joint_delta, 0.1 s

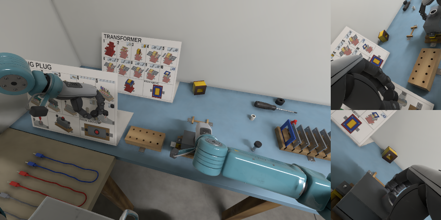R joints 54 20 -85 113 3 -93 85, 439 -23 73, 19 -1 -98, 98 1 19, 56, tips 15 9 125, 21 79 125, 4 80 125. L joints 99 94 -101 130 80 -49 10, 378 335 198, 0 0 -100, -87 50 0, 18, tips 15 -29 124, 24 -62 125, 6 -61 125. Torso joints 383. Base. Head 15 48. Camera 121 21 577, 65 17 -74, 26 -97 0

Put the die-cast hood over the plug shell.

R499501500497499504500485t501521498i500486498m500494499 L500500500500500500500485t501489497i499506498m500504499 B500500500
